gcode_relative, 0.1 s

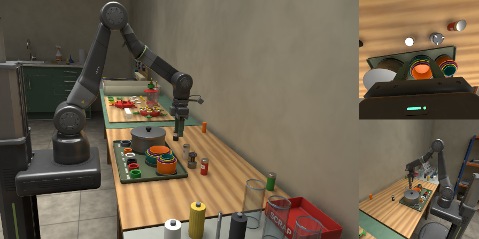R 510 -50 144, 0 0 -100, -7 -100 0, 55. Base. Camera 142 -1135 533, 31 91 -28, 95 -30 6

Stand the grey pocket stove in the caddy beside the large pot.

G91 G1 X11.6 Y-17.8 Z-8.7 A0.0 B0.0 C-0.2 S54.6
